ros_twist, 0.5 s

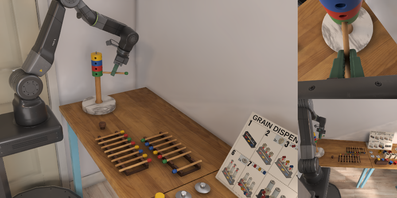R 518 60 214, -34 22 -91, 53 85 0, 9. Camera -113 -1326 800, 48 76 -44, 85 -52 2

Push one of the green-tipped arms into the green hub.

twist: {linear: {x: -0.013, y: 0.007, z: 0.000}, angular: {x: 0.00, y: 0.00, z: 0.00}}
gripper: {position: 0.000}
